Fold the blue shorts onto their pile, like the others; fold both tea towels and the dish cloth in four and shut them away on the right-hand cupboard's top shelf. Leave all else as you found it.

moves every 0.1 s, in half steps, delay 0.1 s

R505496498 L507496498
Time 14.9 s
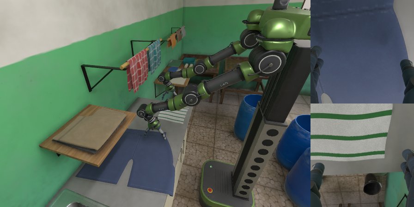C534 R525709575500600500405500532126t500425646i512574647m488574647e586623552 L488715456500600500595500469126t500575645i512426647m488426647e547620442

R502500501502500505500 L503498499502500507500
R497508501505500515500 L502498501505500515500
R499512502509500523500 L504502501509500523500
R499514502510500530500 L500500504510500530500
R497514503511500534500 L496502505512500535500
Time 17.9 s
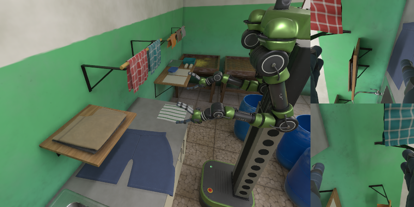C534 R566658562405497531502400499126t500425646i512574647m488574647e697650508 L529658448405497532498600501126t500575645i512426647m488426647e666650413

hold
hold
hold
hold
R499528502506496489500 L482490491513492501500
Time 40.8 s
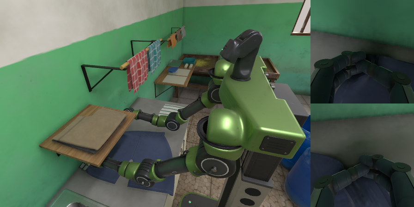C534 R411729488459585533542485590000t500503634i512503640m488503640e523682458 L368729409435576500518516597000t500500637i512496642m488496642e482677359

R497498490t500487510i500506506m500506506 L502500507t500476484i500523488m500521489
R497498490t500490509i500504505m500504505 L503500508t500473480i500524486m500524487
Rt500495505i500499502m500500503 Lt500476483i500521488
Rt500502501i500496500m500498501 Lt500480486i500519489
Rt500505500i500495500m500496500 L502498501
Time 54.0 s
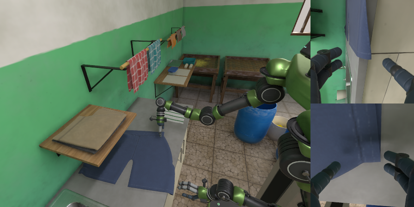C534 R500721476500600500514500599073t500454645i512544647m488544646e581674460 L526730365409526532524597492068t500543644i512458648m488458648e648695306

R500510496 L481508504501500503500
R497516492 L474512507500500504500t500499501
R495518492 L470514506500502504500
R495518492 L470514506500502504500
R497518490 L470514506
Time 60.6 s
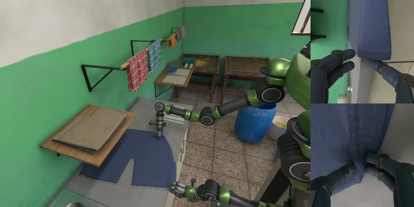C534 R498730473500600500514500599011t500485644i512514645m488514645e580674458 L511734369408521533520598493025t500521645i512480646m488480646e637701315

Rt500494502i500506502m500506502 Lt500499500i500501500m500501500
Rt500493502i500506502m500506502 Lt500492497i500507498m500507498
Ri500506502m500506502 L503498499t500502501i500500501m500500501
Rt500495501i500506502m500506502 Li500499501m500499501
Rt500501500i500501501m500501501 Lt500502501i500498501m500498501
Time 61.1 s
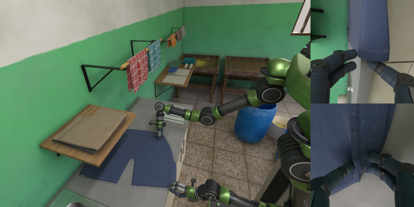C534 R498730473500600500514500599021t500480645i512518646m488518646e580674458 L511734369408521533519598493018t500517644i512483646m488483646e637701314

Rt500507498i500496499m500496499 Lt500495498i500504499m500504499
Rt500513496i500492498m500491498 Lt500498500i500502500m500502500
Rt500514495i500490497m500489497 L502498501t500494498i500505499m500505499
Rt500514494i500489496m500489496 Lt500501501i500500501m500500501
Rt500510496i500491497m500491497 Lt500494498i500505498m500505498
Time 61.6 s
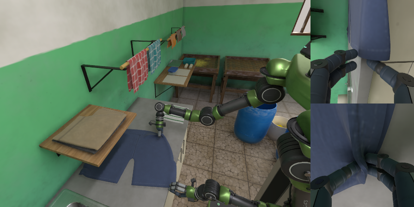C534 R498730474500600500514500599004t500490642i512512644m488511644e580674458 L511734369408521533520598493014t500515644i512485646m488485646e637701314

Rt500505498i500495499m500495499 L503498499t500500501i500501500m500501500
Rt500509497i500493498m500492498 Lt500494498i500505498m500505498
Rt500510496i500492497m500491497 L503496499t500502501i500499501m500499501
Ri500491497 Lt500495498i500504499m500504499
L503498499t500502501i500498501m500498501
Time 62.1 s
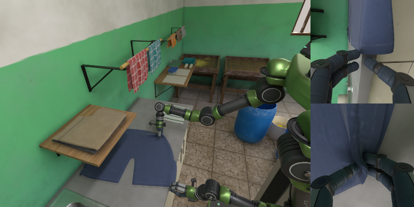C534 R498730473500600500514500599001t500492642i512510644m488510644e580674458 L511733369408521533520598493008t500512644i512487645m488487645e637701314

Rt500508497i500493498 Lt500494498i500505499m500505499
Rt500507497m500493498 Lt500504502i500498501m500498501
Rt500510496i500491497m500491497 Lt500499500i500501500m500501500
Rt500511495m500490496 L503498499t500503502i500499501m500499501
Lt500498501i500503501m500503501
Rt500512495i500490496
Lt500497501i500504501m500504501
Rm500490496 Lt500496500i500505500m500505500
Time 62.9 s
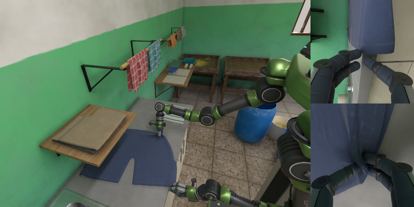C534 R498730473500600500514500599000t500492642i512509645m488510645e580674458 L511733368408521533520598493003t500510645i512490647m488490647e638701314

Lt500496500i500505500m500505500
Lt500497499i500503499m500503499
Rm500489496 Lt500490495i500508496m500508496
Lt500484492i500513494m500513494
Lt500483491i500514493m500514493
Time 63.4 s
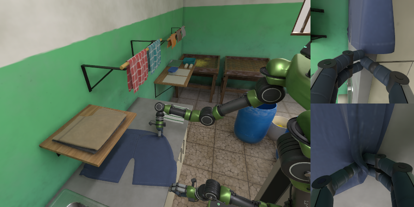C534 R498730473500600500514500599000t500493642i512509645m488510645e580674458 L511733368408521533520598493000t500504644i512496645m488496645e638701314

Li500512494m500512494
hold
Lt500487493
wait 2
L513504501500500504500t500489493i500510495m500510495
L523510500501500509500t500496498i500504498m500504498
L530514499504500512500t500510502i500490501m500490501
L532514499504500512500t500509503i500492502m500492502
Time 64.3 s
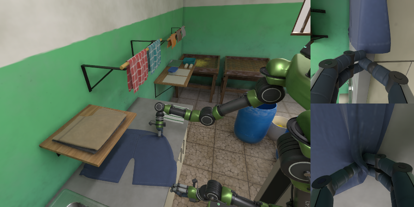C534 R498730473500600500514500599000t500493642i512509645m488509645e580674458 L514734369407518533517598493000t500503643i512497645m488497645e639700313

L533514498504498512500t500516502i500485501m500485501
L532512499506498513500t500506501i500494501m500494501
L527516502506500517500t500511500i500489500m500489500
L520518503509500523500t500503500i500496500m500496500
L517520506509500527500t500511500i500489500m500489500
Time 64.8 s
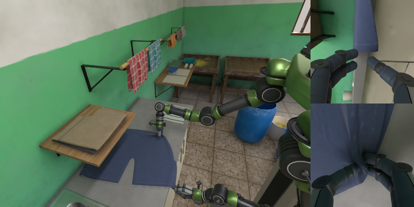C534 R498730473500600500514500599000t500493642i512509645m488509645e580674458 L520737368406506533506600497018t500518645i512483646m488483646e643697307

L514520508509500527500t500503500i500496500m500496500
L514520508509500527500t500511500i500489500m500489500
L514520508509502527500t500503500i500497500m500496500
L516520508510502525500t500511500i500489500m500489500
L516520508510502525500t500501500i500498500m500499500
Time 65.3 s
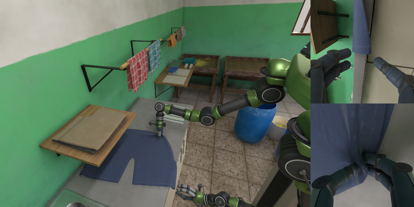C534 R498730473500600500514500599000t500493642i512509645m488509645e580674458 L522741370406487533487599503038t500528646i512473647m488473647e642697304

L514520508510500525500t500509500i500491500m500491500
L512518509510500525500t500507500i500493500m500493500
L510514508507500520500i500493500
L510508508t500504500
L507504505
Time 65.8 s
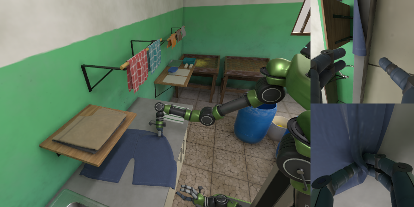C534 R498730473500600500514500599000t500493642i512509645m488509645e580674458 L525745371411468532470595510056t500537646i512464647m488464647e636699305

hold
L502500501502500501500
hold
hold
hold
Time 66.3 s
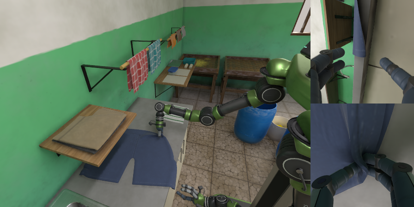C534 R498730473500600500514500599000t500493642i512509645m488509645e580674458 L526745372411466531468594511059t500539646i512463647m488463647e635700305

hold
L494494504499500497500
L489488511498500495500
L485484516497500492500
L485484518497500492500
L484484520497500492500
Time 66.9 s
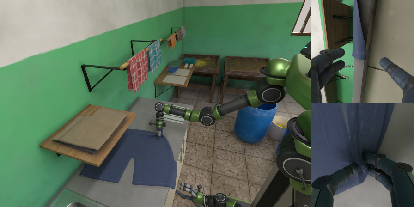C534 R498730473500600500514500599000t500493642i512509645m488509645e580674458 L524744374410469532470595510059t500539646i512463647m488463647e635700305

L484482520498500493500
L486484520497500492500
L487484518498502493500
L488484515498502495500
L490482509
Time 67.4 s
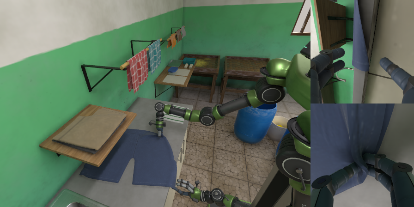C534 R498730473500600500514500599000t500493642i512509645m488509645e580674458 L521741377409474532475597508059t500539646i512463647m488463647e633700306

L493482506
L495482502
L497488501
L500494500
hold
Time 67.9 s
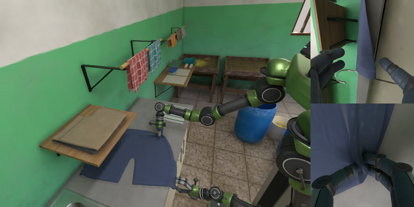C534 R498730473500600500514500599000t500493642i512509645m488509645e580674458 L518737379409476533477597508059t500539646i512463647m488463647e633701307

hold
Lt500494499i500504499m500504499
L500498500t500497500i500502500m500502500
Lt500492499i500506500m500506500
Lt500498500i500503500m500503500
L502498501t500496500i500503500m500503500
